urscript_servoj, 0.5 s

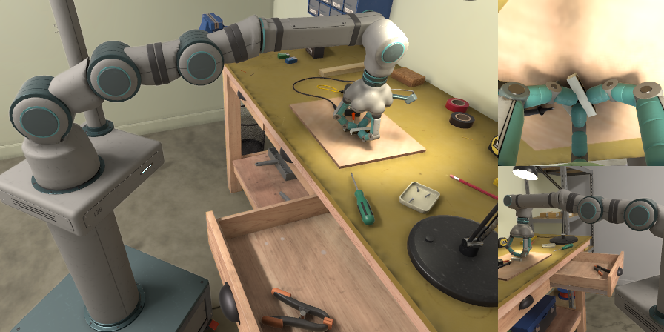R joints -38 66 6 18 12 87 146, 640 482 195, -9 19 -98, -32 -94 -16, 12, tips 0 -16 160, 17 9 161, -13 4 158. Camera 746 -470 765, -34 72 -61, 90 43 0
servoj([-0.6709, 1.1581, 0.1126, 0.3089, 0.2107, 1.5144, 2.5499])
rq_move(238)
set_thumb([0.000, -0.016, 0.160])
set_index([0.017, 0.009, 0.161])
set_middle([-0.013, 0.004, 0.158])

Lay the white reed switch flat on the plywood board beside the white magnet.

servoj([-0.6711, 1.1581, 0.1197, 0.3127, 0.2103, 1.5024, 2.5473])
rq_move(255)
set_thumb([0.000, -0.014, 0.159])
set_index([0.012, 0.005, 0.158])
set_middle([-0.010, 0.005, 0.157])
